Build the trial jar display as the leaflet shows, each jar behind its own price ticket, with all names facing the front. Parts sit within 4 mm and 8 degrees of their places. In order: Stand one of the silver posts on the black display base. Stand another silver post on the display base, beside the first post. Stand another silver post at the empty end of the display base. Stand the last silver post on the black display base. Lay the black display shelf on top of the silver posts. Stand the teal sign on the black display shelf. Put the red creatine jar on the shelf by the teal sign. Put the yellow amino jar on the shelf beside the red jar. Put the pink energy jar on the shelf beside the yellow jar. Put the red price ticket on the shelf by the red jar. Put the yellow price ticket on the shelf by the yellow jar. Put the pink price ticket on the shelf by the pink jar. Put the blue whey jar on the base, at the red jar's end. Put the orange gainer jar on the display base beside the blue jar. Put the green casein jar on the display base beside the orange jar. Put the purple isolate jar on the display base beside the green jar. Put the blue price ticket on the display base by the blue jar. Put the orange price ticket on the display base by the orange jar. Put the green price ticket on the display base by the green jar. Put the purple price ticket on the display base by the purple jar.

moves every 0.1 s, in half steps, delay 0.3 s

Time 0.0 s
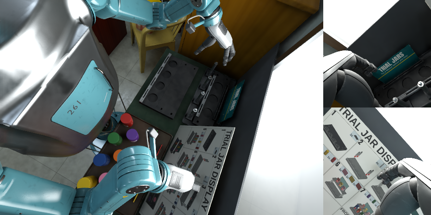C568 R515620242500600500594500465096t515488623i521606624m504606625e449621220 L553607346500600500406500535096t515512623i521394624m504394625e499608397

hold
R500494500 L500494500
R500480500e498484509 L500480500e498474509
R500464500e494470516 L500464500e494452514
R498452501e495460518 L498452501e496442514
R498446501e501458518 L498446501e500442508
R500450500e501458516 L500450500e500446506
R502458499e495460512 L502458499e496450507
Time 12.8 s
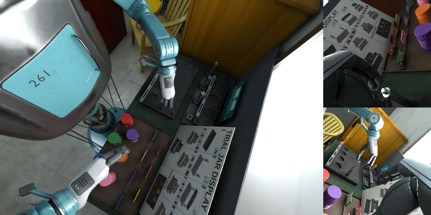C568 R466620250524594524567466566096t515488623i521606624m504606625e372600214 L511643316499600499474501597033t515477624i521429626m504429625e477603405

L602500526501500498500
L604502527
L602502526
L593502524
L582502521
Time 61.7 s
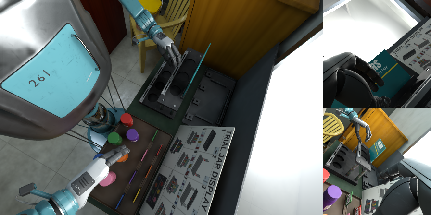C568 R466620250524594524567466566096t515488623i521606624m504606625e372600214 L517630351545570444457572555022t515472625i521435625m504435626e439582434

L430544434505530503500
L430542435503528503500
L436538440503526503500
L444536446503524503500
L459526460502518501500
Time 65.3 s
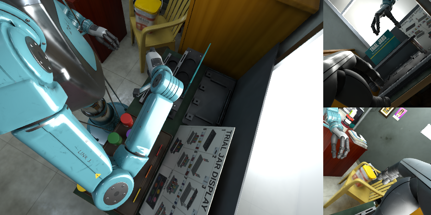C568 R495620340493594533482466592096t515488623i521606624m504606625e474600241 L445651393562574475431567527022t515472625i521435625m504435626e341593426

B500502520
B500501511
hold
hold
hold
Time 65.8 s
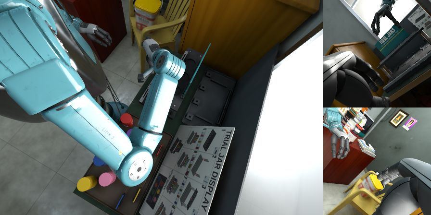C568 R492620353489594532470466589096t515488623i521606624m504606625e484600252 L435651399565574484428567518022t515472625i521435625m504435626e328593418

R500500500
hold
hold
R500498500 L500498500
R500488500e508478493 L500488500e501488502
R500474500e515454489 L500474500e501474502
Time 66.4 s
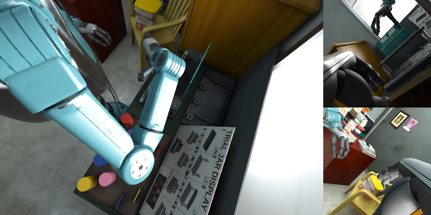C568 R492620353489594532469466589096t515488623i521606624m504606625e484600252 L435651399565574484428567517022t515472625i521435625m504435626e327593417

R500460500e517440488 L500460500e501460502
R500450500e518436490 L500450500e497454505
R500448500e517438493 L500448500e497452505
R500454500e509446495 L500456500e499456502
R500456500e507448496 L500458500e499458502
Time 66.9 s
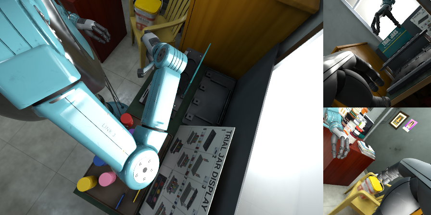C568 R492613353489594532469466589096t515488623i521606624m504606625e487592250 L435644399565574484428567517022t515472625i521435625m504435626e327588418

R500458500e507450496 L500458500e501458502
R500460500e507450496 L500458500e500458500
R500460500e505450496 L500458500e500458500
R500460500e505448496 L500460500e500458500
R500460500e505448496 L500462500e502458501
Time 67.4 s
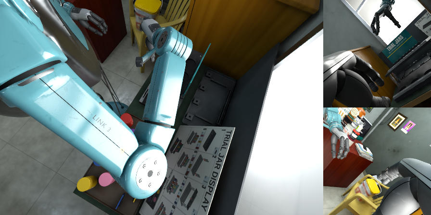C568 R492601353489594532469466589096t515488623i521606624m504606625e490577249 L435632399565574484428567517022t515472625i521435625m504435626e327576418

R500466500e505450496 L500468500e504462499
R500480500e505460496 L500480500e504474499
Re503480497
hold
hold
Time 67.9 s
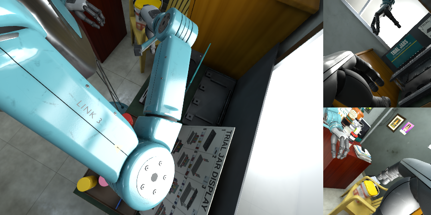C568 R492591353489594532469466589096t515488623i521606624m504606625e491563248 L435622399565574484428567517022t515472625i521435625m504435626e327565419

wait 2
Rm500499500
Ri498500500m500488501
Ri496500500m500457488
Ri495500500m501442464
Ri496500500m502454454
Rm502478464
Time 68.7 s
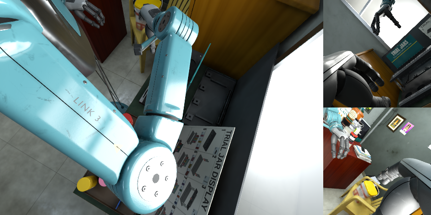C568 R492590353489594532469466589096t515488623i521606624m504604626e492560248 L435622399565574484428567517022t515472625i521435625m504435626e328563418

hold
Rm500498493
Rm500499495
R498506494t500505501i500490501
R495520485t500510501i500485501
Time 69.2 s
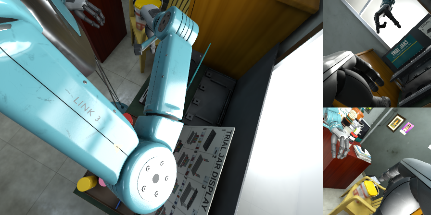C568 R492590353489594532469466589072t515488623i516605624m506544579e492560248 L435622399565574484428567517022t515472625i521435625m504435626e328563418

R491532478498504501500t500511501i500484501
R491534476498512499500t500513500i500494500
R491530478496520499500t500506500i500498500
R492528480491530498500t500507501i500491500m500500499
R492526481489536499500t500503500i500497500
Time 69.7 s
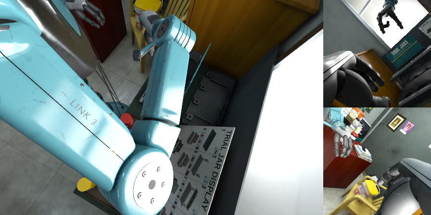C568 R491594350489594532470466589056t515496624i516591625m506543575e490559245 L435622399565574484428567517022t515472625i521435625m504435626e328563418

R490528482491536498500t500506500i500495500
R489532478491536498500t500514499i500489499m500500498
R488538474489536499500t500501500i500501500m500500501
R489540472489536499500m500500501
R488544468489536499500t500494500
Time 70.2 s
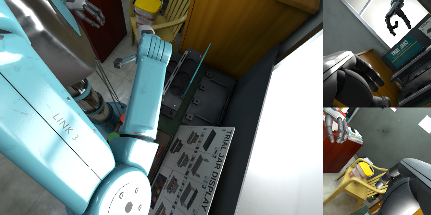C568 R489602345498596527495473596043t515506625i516585625m506543574e480560238 L435622399565574484428567517022t515472625i521435625m504435626e328563418

R488546468489538499500e390532504
R488544468489538497500e385530514
R489542470489536497500e389524521
R489538472489536497500e395518528
R488538474489536499500e399512533
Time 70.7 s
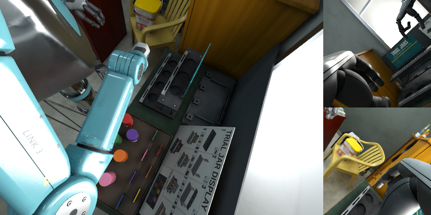C568 R486614336505598518528482594041t515508624i516585625m506543574e456568236 L435622399565574484428567517022t515472625i521435625m504435626e328563418

R488536474489534499500
R486540469489534499500
R483550457489534499500e417486529
R477552451489536499500e431480519
R477546453489536499500e443482517
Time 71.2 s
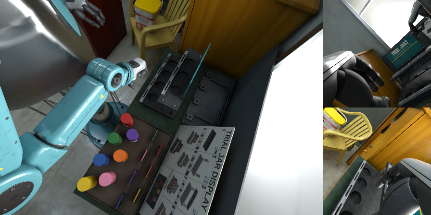C568 R483624328510599505558490581042t515508624i516585625m506543574e429573244 L435622399565574484428567517022t515472625i521435625m504435626e328563418

R478540456489536499500e450486521
R479536458489536499500e457488523
R480536460489536497500e465490523
R480536460489536497500e473494521
R481534460489536499500e481498518
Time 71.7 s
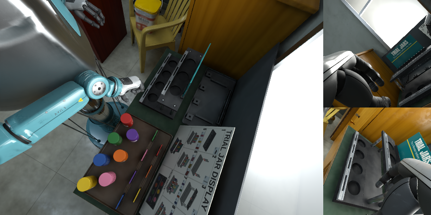C568 R478637316510599492581496558042t515508624i516585625m506543574e411568250 L435622399565574484428567517022t515472625i521435625m504435626e328563418

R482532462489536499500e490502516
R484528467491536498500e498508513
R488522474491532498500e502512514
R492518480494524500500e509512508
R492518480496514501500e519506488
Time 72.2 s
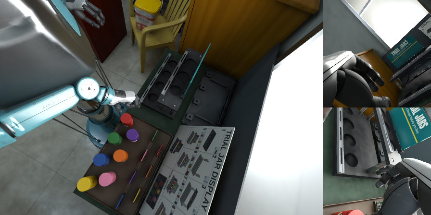C568 R472646304506598480596500528042t515508624i516585625m506543574e405567255 L435622399565574484428567517022t515472625i521435625m504435626e328563418

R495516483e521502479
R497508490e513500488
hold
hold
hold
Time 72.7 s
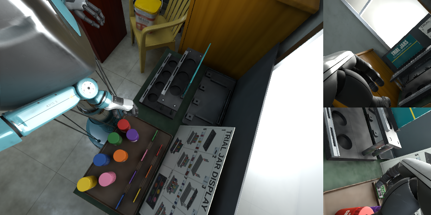C568 R470651298503597475600500510042t515508624i516585625m506543574e408569254 L435622399565574484428567517022t515472625i521435625m504435626e328563418

R489500485e506492479
R481500470e515484460
R477500467e520482456
R481500472e522484462
R489500485e514492479
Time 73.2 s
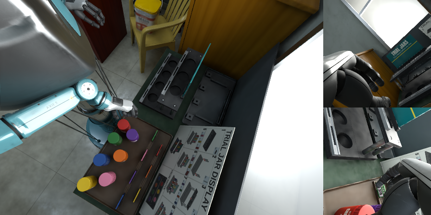C568 R469651297502597474599500510042t515508624i516585625m506543574e409568252 L435622399565574484428567517022t515472625i521435625m504435626e328563418

Re506498494
hold
hold
R500518500t500503500i500497500
R500534500t500506500i500495500m500500499
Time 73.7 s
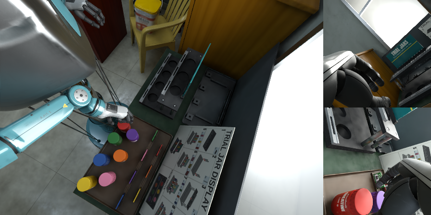C568 R465651291503597475599500510042t515508624i516585625m506543574e413565244 L435622399565574484428567517022t515472625i521435625m504435626e328563418

R500536500t500503500i500498500m500501500
R500530500t500505500i500496500m500500499
R500518500t500499500i500501500m500500501
R500506500
hold
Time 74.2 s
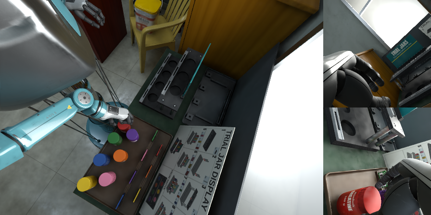C568 R465658291502597474599500510036t515512624i516582625m506544574e413567246 L435622399565574484428567517022t515472625i521435625m504435626e328563418

Rt500502500i500497500
Rt500509500i500491500
Rt500512500i500488500
Rt500507500i500493500
Rt500501500i500498500m500500499
Rt501506499i501494499m500500497
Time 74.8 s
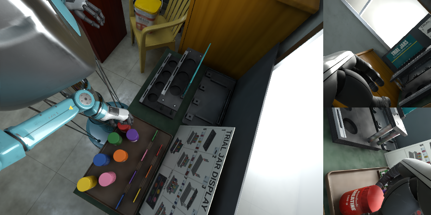C568 R465659291502597475599500510033t515513624i516579625m506544575e414568247 L435622399565574484428567517022t515472625i521435625m504435626e328563418

Rt501510498i501490498
Rm500500497
Rt501513498i501487498m500500497
Rt500513498m500500497
Rm500500497
R500498500m500500497
R502488501
R506474505m500500497
R516464518
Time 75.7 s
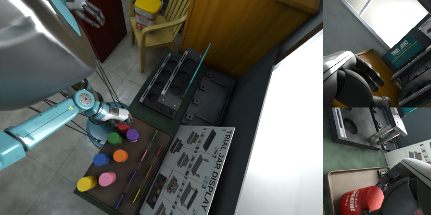C568 R465659291502597475599500510028t515517624i515576625m506544569e414568247 L435622399565574484428567517022t515472625i521435625m504435626e328563418

R527456536500498500500m500500497
R541448552500492500500e520520511
R550442562500488500500e530528516
R554442567500486500500m500501499e534534523
R555442571500484500500e538538530
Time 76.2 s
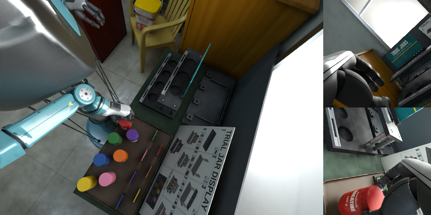C568 R468652295502597475599500511028t515517624i515576625m506544565e414568247 L435622399565574484428567517022t515472625i521435625m504435626e328563418

R555442571500484500500e543540539
R557444571500486500500e556542541
R559446570500488500500e575544542
R563446571500488500500e578540550
R565450570500486500500e570534560
